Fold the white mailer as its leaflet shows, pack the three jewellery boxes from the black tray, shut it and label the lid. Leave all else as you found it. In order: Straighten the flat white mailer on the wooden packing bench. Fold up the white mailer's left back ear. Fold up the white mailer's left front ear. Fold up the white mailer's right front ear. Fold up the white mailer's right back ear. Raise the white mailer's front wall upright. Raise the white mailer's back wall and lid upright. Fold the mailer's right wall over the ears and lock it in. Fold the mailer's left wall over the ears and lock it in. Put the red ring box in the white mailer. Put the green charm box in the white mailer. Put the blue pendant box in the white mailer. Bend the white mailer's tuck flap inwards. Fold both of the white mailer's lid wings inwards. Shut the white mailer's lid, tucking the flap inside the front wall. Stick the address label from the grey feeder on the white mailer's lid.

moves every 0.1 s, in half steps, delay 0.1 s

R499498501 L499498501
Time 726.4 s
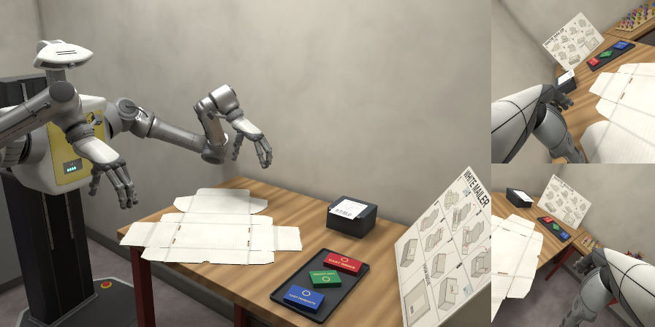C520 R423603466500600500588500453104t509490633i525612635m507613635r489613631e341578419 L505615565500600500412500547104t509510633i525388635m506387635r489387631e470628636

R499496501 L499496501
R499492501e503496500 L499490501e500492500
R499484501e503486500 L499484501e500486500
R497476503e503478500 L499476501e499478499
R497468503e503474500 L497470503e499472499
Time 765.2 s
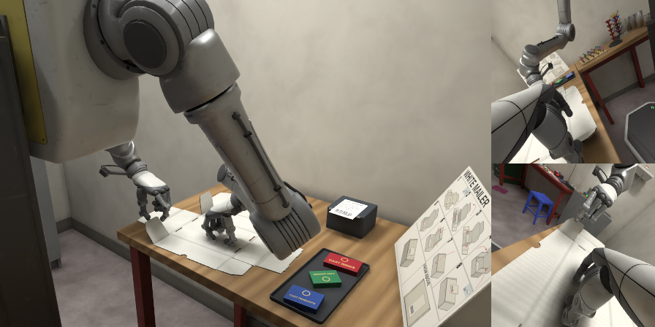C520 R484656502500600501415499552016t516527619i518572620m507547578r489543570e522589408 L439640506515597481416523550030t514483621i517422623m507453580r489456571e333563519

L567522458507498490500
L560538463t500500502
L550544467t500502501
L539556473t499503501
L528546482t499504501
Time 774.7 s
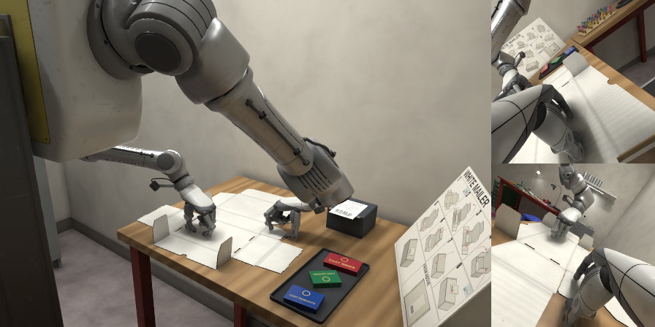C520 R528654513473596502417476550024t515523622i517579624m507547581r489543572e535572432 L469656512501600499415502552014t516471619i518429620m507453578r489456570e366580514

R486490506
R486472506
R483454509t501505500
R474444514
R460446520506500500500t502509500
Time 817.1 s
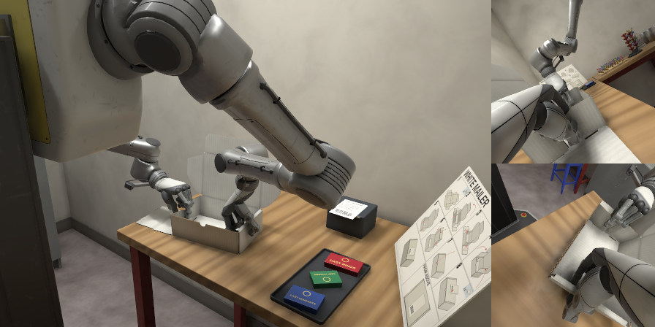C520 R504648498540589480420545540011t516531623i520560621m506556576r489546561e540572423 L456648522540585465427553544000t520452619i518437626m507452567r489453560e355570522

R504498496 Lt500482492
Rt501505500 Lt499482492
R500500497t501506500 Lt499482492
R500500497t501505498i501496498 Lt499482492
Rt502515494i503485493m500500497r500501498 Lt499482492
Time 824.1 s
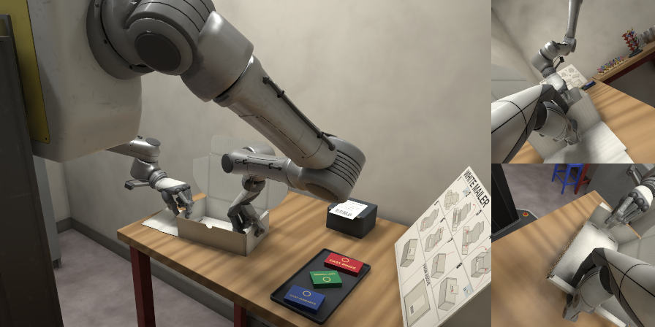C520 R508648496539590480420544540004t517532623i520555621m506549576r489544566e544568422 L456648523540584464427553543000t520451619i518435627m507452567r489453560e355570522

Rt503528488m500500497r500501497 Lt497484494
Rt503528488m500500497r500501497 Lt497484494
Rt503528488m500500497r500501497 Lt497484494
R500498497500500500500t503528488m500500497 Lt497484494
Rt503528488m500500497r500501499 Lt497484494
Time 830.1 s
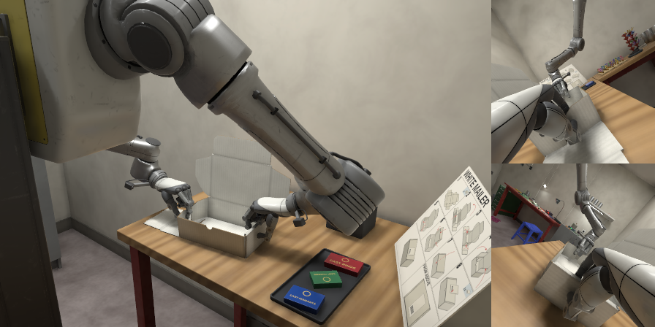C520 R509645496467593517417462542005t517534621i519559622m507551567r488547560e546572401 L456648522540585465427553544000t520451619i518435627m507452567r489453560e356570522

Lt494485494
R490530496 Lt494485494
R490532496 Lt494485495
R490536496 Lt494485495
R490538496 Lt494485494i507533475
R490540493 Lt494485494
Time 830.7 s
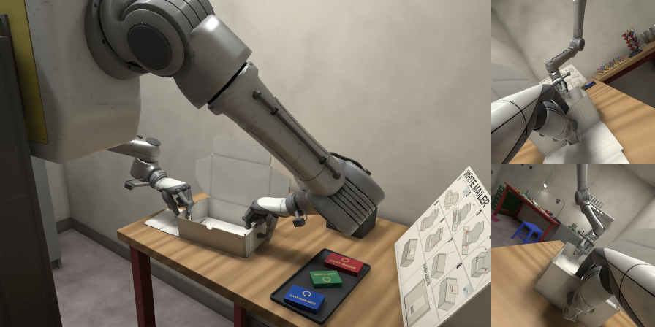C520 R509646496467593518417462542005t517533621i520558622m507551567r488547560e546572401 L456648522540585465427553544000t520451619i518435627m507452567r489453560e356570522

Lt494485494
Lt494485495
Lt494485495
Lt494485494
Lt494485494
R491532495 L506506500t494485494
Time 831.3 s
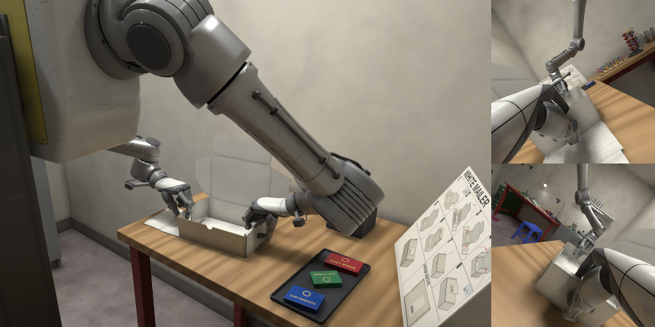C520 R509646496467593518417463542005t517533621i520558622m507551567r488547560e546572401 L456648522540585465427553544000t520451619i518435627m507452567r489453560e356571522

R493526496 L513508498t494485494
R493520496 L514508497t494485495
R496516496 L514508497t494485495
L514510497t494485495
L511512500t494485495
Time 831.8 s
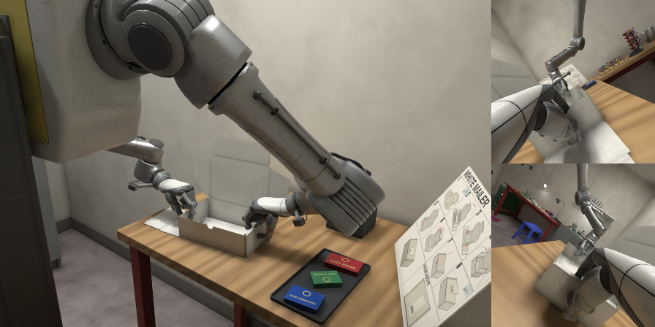C520 R509645496467593517417463542005t517533621i519558622m507551567r488547560e546572401 L460649522540584465427553544000t520451619i519436627m507452567r488453560e359572522

L507512501t493485495
Lt501482492i506530480
Lt502482492
Lt501482492
L500500500500500500500t501482492
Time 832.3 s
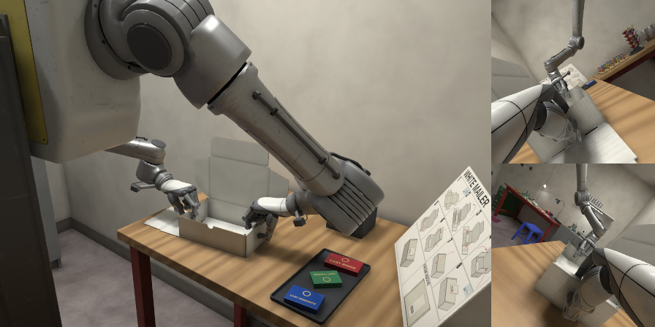C520 R509645496466593517417462542005t517533621i519559622m507551567r488547560e546572402 L461649521541585466428553545000t520451619i518436626m507452567r488453560e360572522

Lt501482492
Lt501482492
Lt501482492
Lt501482492
L500500500500500500500t501482492
Lt501482492
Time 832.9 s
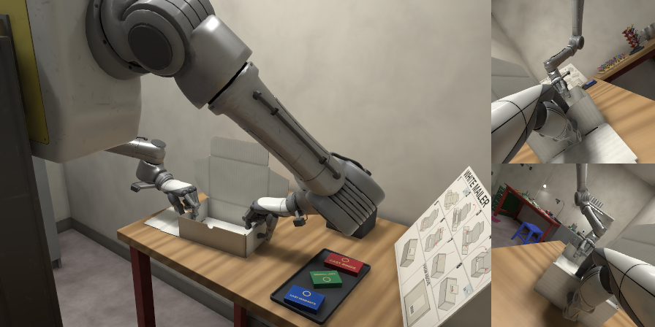C520 R509645496466593517417462542005t517533621i519559622m507551567r488547560e546572401 L461649521541585466428553545000t520451619i518436626m507452567r488453560e359572522

Lt501482492
Lt501482492
R494514497t501507499i501497498m500499500 Lt501487495i504522488
R497504497t500502500i500499500m500500501 L497506503497500500500t500496499i501507497
R497490497t500499500i500501500 L497510506496502502500t500501500i499500500
R496462499497500500500 Li499500500
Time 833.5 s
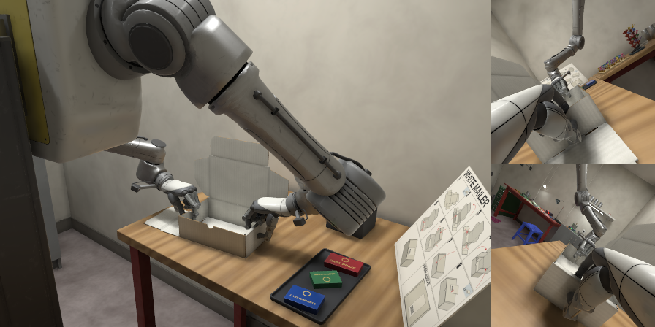C520 R509645496466593516417462542005t517534622i519560623m507551568r488547560e546572401 L461649521541585466428553544000t520451619i518435627m507452567r488453560e359572522

R494440503497502494500t500498499i500500499 Lt500502500i500500499
R483438506491504483500t500498500i500501500 L498504496t500502500i500500499
R466448510485504475500t499497500i499504500m500500501r500499501 L497500494499500499500t499504500i500497499
R443472517484504471500i499507501m500498503r500498504 L498496493t498510502i500494498m500501504r500501502
R429500523486502471500i499508501m500497507r501497507 L498494493500500500500t498514503i500494498m500502507r501503507
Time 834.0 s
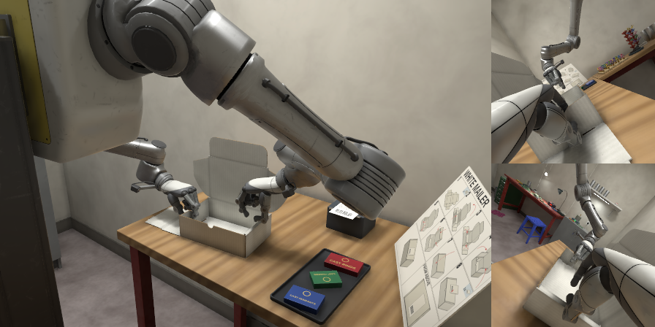C520 R503632498483598507414482547011t516529622i519564623m507550569r488546562e553564403 L461649521541584465428553545000t519457619i518431626m507452568r488454560e359572521

R435536519489500476500t500500501m500499505r501498507 L497494494t497515502i499494498m500502508r500501507
R455570513491500483500t500502500m500499507r500499506 L497490497t498514501i499493499m500500507r500501506
R479592505m500500502r500500504 L500470497t498510501i499494500m500499505r500501505
R496592499500500497500m500500502 L499448499501498501500i500496500m500499504
R500570494t500501500m500500502 L489440506506498505500e466454531
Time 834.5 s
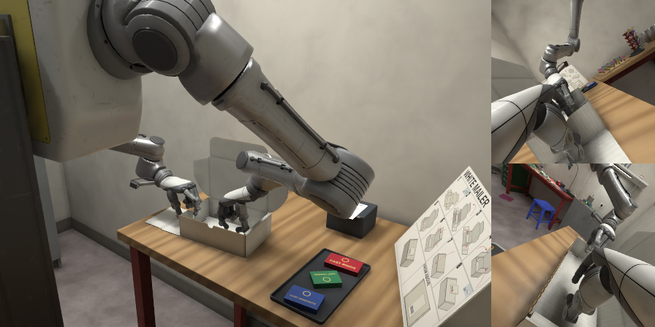C520 R494651501496600500412497548012t516531622i518569623m507548577r489544571e543573413 L461643521540585466427552545022t515476622i517422624m507453579r489457570e355569524

R503546494m500499503r500500501 L476444513512496511500r500500501
R504532496m500500502 L467460521517494516500t500501500
R505528494i499501501m500500501 L458482527519492521500
R505528494t500501501i500499501 L450504535516492524500
R505528494t500504501i500495500m500500498r500500497 L443522540512494522500e484458520
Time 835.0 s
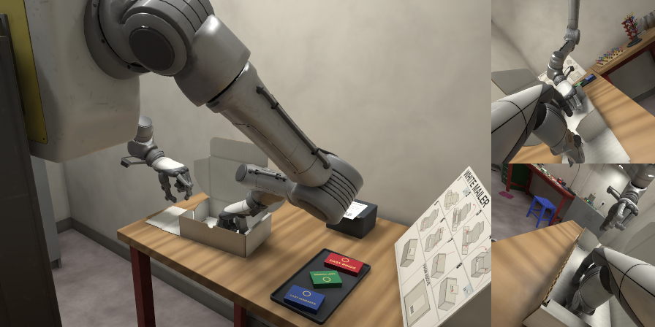C520 R494656501496600501412496548011t517531620i518569621m507547580r489544571e541574413 L451635527529594480419535546024t515477622i517421624m507453580r489457571e346555532

Rt500507500i501493499m500500496 L440540540503500517500e490488505
Rt500507501r500500497 L439554539495502511500e497516489
Rt500506501m500500497r500500497 L440560534492502509500e504530484
Rt500504502i500498501m500500497r500500497 L444556530492502509500e510528487
R498524496501500501500 L468532517495502506500
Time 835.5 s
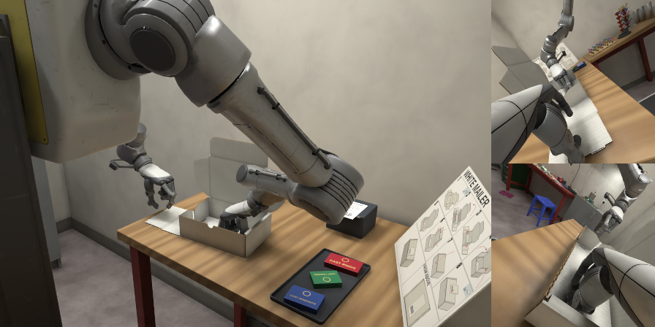C520 R495656501497600500413497548004t517535618i519563619m507547575r489544567e541574414 L434648537517596480415525546024t515477622i517421624m507453580r489457571e344553532

Rt500504502m500500497r500501497
hold
Rt500504502m500500497r500501497 L501498501
hold
Rt500503502m500501497r500501498
Rt500503502r500501498 L500500503
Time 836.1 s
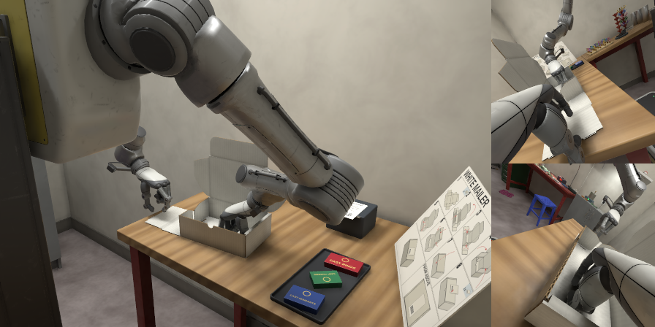C520 R495656501498600501413498549004t517535618i519562620m507547570r489545562e541575413 L431650538515596478415524546024t515477622i517421624m507453580r489457571e345555531

Rt500503502m500501498 L502500504
Rt500503502r500501499
Rt500503502
hold
hold
L503512506500502500500
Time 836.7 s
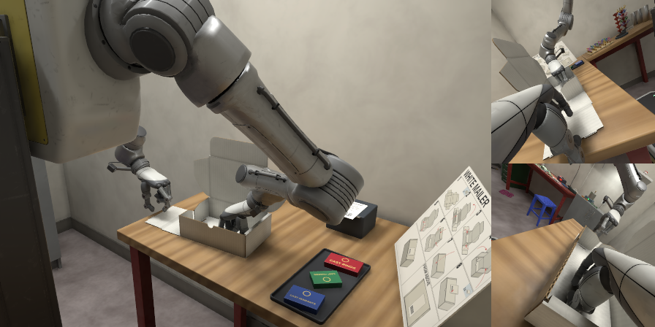C520 R495656501498600501413498549005t517535619i519562620m507549567r489547560e541575413 L432650539515596478415524546024t515477622i517421624m507453580r489457571e345555531

L507530513501504501500
L517528508501504501500
L525512496
L522492488
L515476490
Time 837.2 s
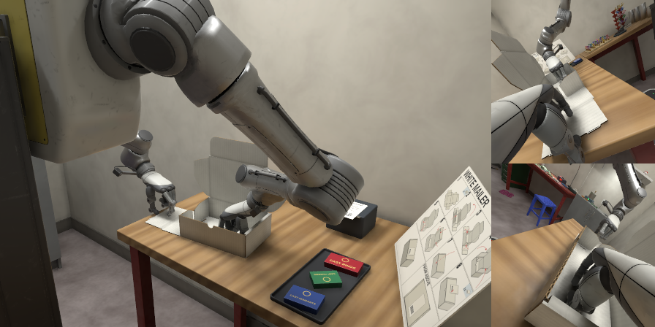C520 R495656501498600501413498549005t517535619i519562620m507549567r489547560e541574413 L435655540514597478416523549026t515479622i517421624m507453580r489457571e351559531

Rt499503502i499501502 L514462491
Rt499503502 L518452490t501494499e491470516
Rt500503502 L526452484t501492499e498470517
Rt499502502 L535454481t502490499e502476516
Rt499502502i499502502 L531468482t502489499e506486511
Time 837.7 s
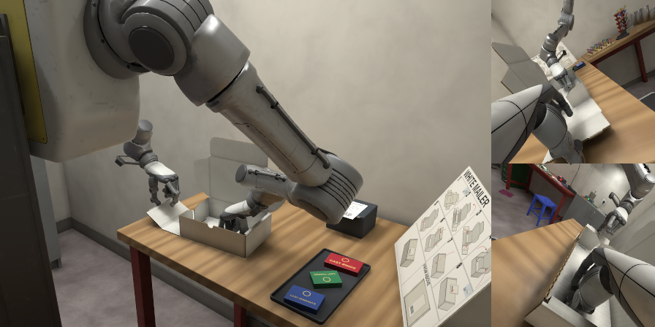C520 R494656501498600501413498549005t517534619i519562620m507549567r489547560e541574413 L440643537514597479415522548030t514483622i517421624m507453580r489457571e348551535

Rt499502502 L517486488t502488499
Rt499501502i499503502m500500501 Lt502489499
Rr500500501 Lt502490499
hold
Rt499502502 L500504497t501494500
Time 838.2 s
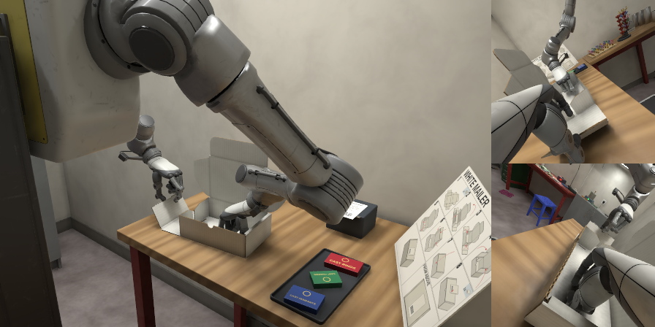C520 R495656501498600501413498549005t517534618i519562620m507549568r489547561e541574413 L442640536514597479416522549021t516475621i517421624m507453580r489457571e348550535

Rt499502502i499502502 L480506506504498493500
L461510518510496487500t500498501
Rt499503502r500500499 L457530520511496488500t500500501
Rt500503502i500501502m500500499 L465550517508498491500t500501501
Rt500503502 L489554506504498493500t499503501
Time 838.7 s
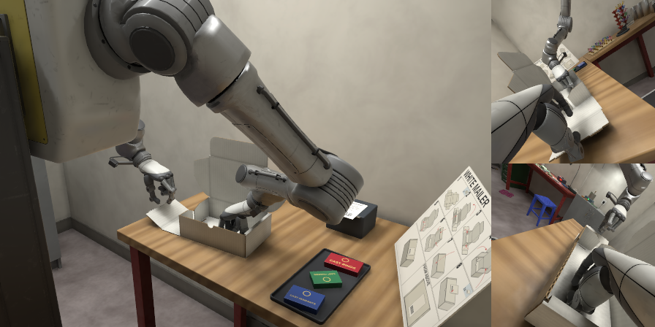C520 R495656501498600501413498549005t517534618i519562620m507549568r489547561e541574413 L435645540521597485416526548019t516472622i517421624m507453580r489457571e342552532

Rt500503502 L515544492500498492500t499505500e522538485
L550522473493500487500
L571500460491500486500
L561474464500500497500
L544454473507500510500
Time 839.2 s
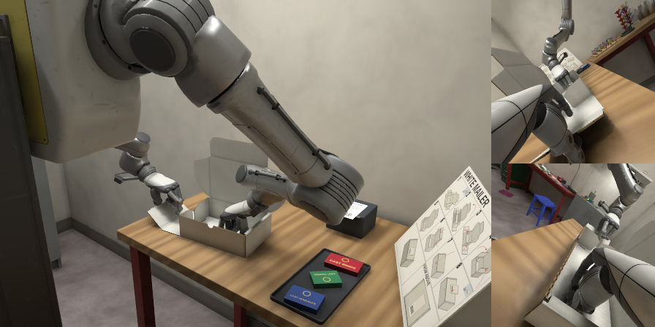C520 R495656501498600501413498549005t517534618i520562620m507549567r489547560e541575413 L445651534531593482419535547025t515479622i517421624m507453580r489457571e348563526

L536442479507500513500e508436546
L533434482506500511500t501496500e513432548
Rt499502502i499502502 L539428479t501495500e514438541
Rt499502502 L547428473
Rt499502502 L561442464
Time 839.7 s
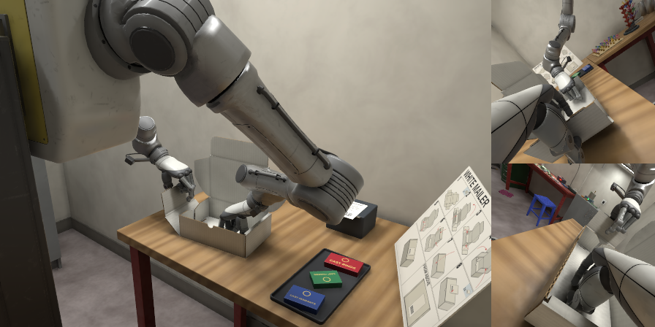C520 R495656501498600501413498549005t517534618i519562620m507549567r489547560e541574413 L455634529523597488416526548025t515478623i517421624m507453580r489457571e350548537

Rt499502502 L575464455t501497499
Rt499502502 L583494452
L579514454t501495499e574522503
L549516472t502491500r501501500
L521512489t502486500
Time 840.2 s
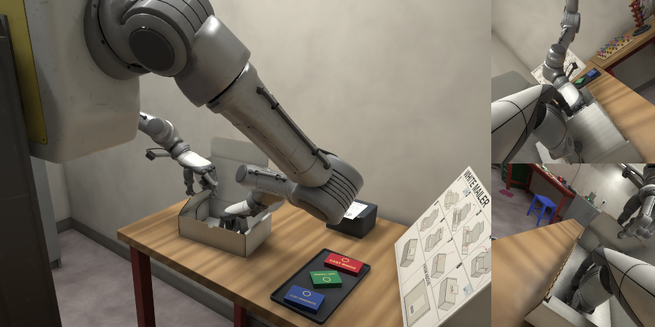C520 R495656501498600501413498548005t517534619i519562620m507549567r489547560e541574414 L474629518522597488416525549029t514482622i517421624m507452581r489456572e365545542

Lt501492500
hold
hold
L465478519494500489500t500497500i500504500r499500500
L432456540488500481500i500505500
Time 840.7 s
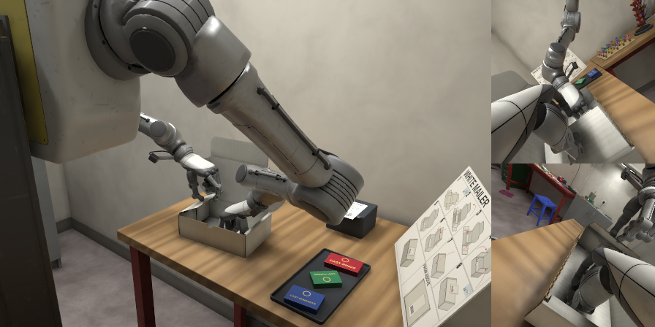C520 R495656501497600501413497548004t517535618i519562620m507549567r489547560e541575413 L472628519525596486417529548017t516471622i517422624m507453580r490457572e363546541

L412462549487500476500i500505500
Rt500502502i500501502 L407480552485500475500t500498500i500502499r500500499
L406494557485500478500t500496499i500503498m500500498r500499497
L408506557487500479500t500501500i500501500m499500500r501500500e442538448
Rt499502502 L414526554490500482500m500500501r500500501e465534459
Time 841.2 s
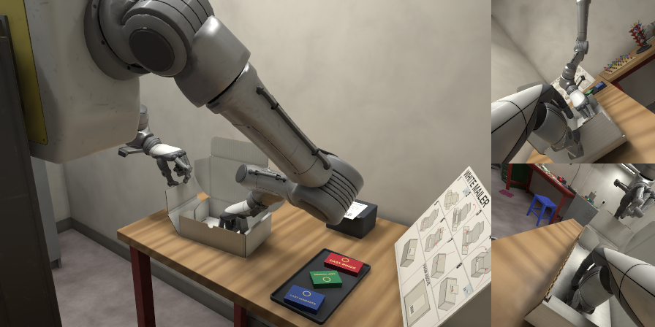C520 R495656501498600501413497549004t517535618i520562620m507549567r489547560e541574413 L448623533545586475426551543012t517469622i518428623m507453579r489456570e338554528

L424548546491502486500i500500501m500500501
L457574525493502490500
L497588503493500490500
L542564479491500486500e564560478
L575532458491500483500e565548481
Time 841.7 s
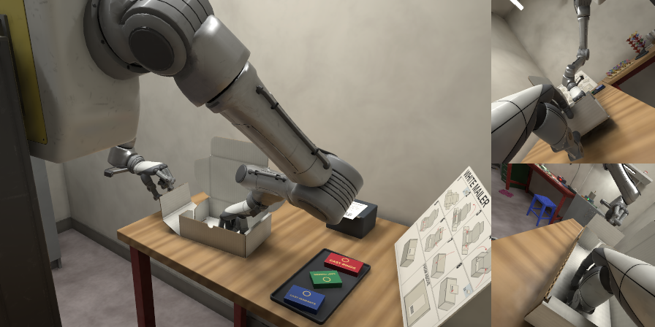C520 R495656501498600501413498549005t517534619i520562620m507549567r489547560e541574413 L440639538554578469432562539015t516471622i518427624m507453580r489457571e342566521

Rt499502502i499502502 L589514446493500487500e556540481
Rt499502502 L585502448494500492500e545530484
Rt499501502 L564500461e532518492
Rm500500501 L543502475501498501500e521508498
L531506482507500513500e506492511
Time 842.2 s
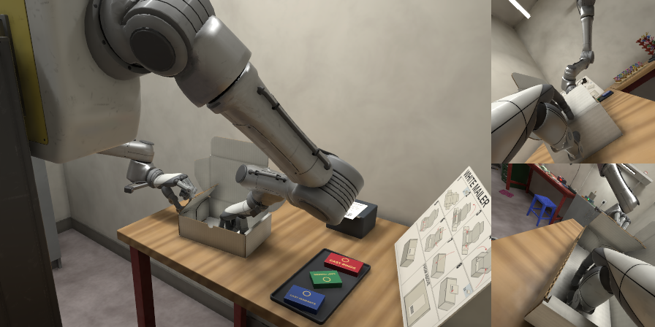C520 R495656501498600501413498548005t517534618i519562620m507549567r489547560e541574413 L460640526561571465439571535012t516471622i519433620m507453580r489456571e355576517

L529510481513500524500i498492505e501476525
Ri499504503r500500501 L526512481518500531500i497488508e498464537
L524514484521500533500i497486509e506452549
Rm500500501r500499501 L519516485521500536500i496482511e517440557
Rt499501503r500499501 L517518485518500533500i495478513e530438556
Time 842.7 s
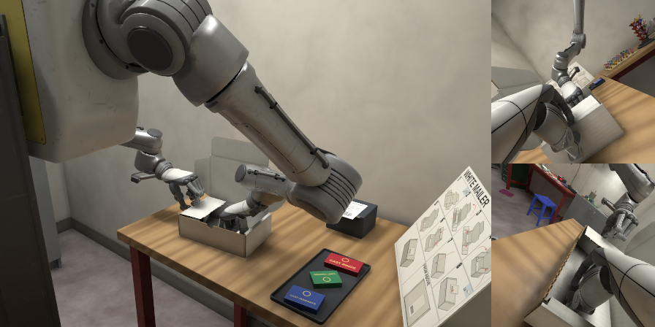C520 R494656501498600501413498549005t517534619i520561620m507549568r489547561e541574414 L464640525542587476425549544008t516471622i521442613m507453580r489456571e355567526

Rm500499502 L512518487512500519500i494474514
Rr500500501 L507518493506498508500i495475512
Ri499504503r500500501 Li499496501
Rt499501503 Lt500494499i502514495m500500499r500500499
Ri499503502 Lt500494499i503518494m500500498r500500498
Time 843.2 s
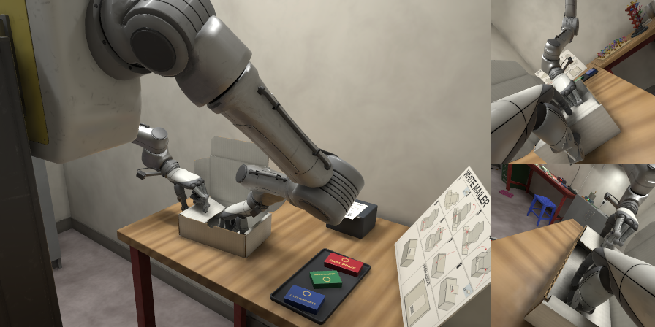C520 R495656501498600501413498548004t517534619i519562620m507548570r489546563e541574413 L465643523531593482419536547021t516473622i516418626m507453580r489456571e359558534

Rm500501499r500500499 L500502500504500507500m500500497r500500497
L504504498512500519500t500494498i501506498
L504506498518500531500t500494498i500503499
L503506500519500535500t500494499i500502500m500500499
L501506499519502535500t500495499
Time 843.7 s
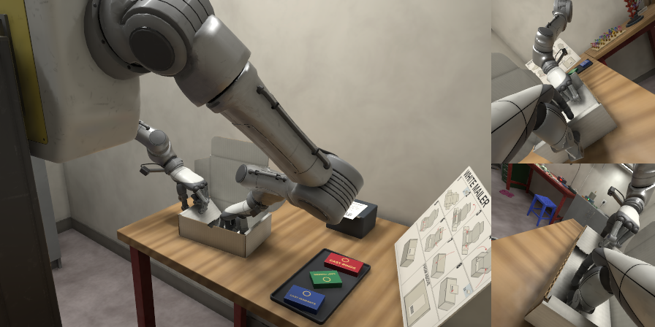C520 R495656501498600501413498548004t517535619i519562620m507549569r489546562e541574413 L465644523515598492415517549012t516470621i518429622m507453577r489456568e367547541

Rt499502502i499502502m500500499r500501499 L503506497518500533500
Rt499501502 L503508497518498533500t500495499i501504499r500499499
Rm500500499 L500510500521500533500t500494499m500500499
Rt499502502 L500512500521500533500t500493499i501505499
Rt499502502m500500499 L500514500518500533500t500493499m500500499r500500499
